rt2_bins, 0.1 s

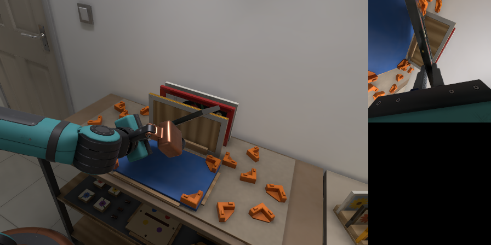R 455 -365 227, 92 -3 -39, 33 60 73, 15. Camera -10 -648 645, 76 31 -57, 42 -90 8

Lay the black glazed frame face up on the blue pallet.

0 126 128 120 143 123 123 255
